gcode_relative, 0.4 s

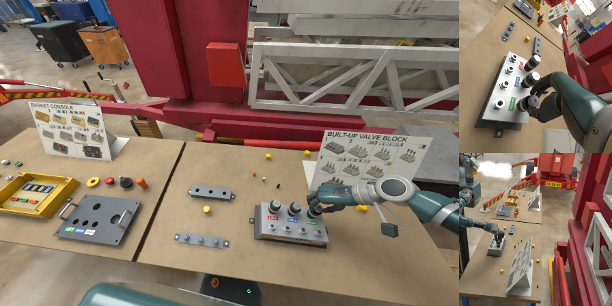R 397 -264 148, 1 1 -100, 20 98 1, 25, tips 13 26 124, 24 65 125, 7 66 126, -10 40 59, -22 39 54. Base. Camera 128 9 698, 64 13 -76, 19 -98 0

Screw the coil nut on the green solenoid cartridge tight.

G91 G1 X-0.3 Y0.0 Z-0.4 A-0.7 B-0.2 C45.4 S30.4
M100 (thumb) 1.0 -1.0 -0.5
M100 (index) -0.1 4.0 0.6
M100 (middle) 0.0 4.1 -1.0
M100 (ring) 0.2 1.0 4.7
M100 (little) 0.4 -0.1 5.1
